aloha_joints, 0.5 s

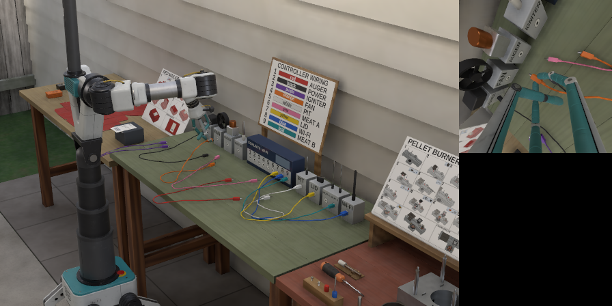R joints 97 24 -108 96 -111 65 73, 592 6 85, 41 5 -91, -90 -10 -42, 38, tips 0 53 154, 10 5 201, -10 6 201. Torso joints 415. Base. Camera -837 -2693 1330, 45 80 -40, 87 -50 0
[1.688, 0.417, -1.883, 1.682, -1.934, 1.140, 1.283, 0.22, 0.000, 0.053, 0.154, 0.010, 0.005, 0.201, -0.010, 0.006, 0.201, 0.415, 0.000, 0.000, 0.000]

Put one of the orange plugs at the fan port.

[1.597, 0.194, -1.867, 1.385, -1.933, 1.118, 1.268, 0.13, 0.000, 0.053, 0.154, -0.006, 0.003, 0.196, 0.007, 0.004, 0.196, 0.418, 0.000, 0.000, 0.000]
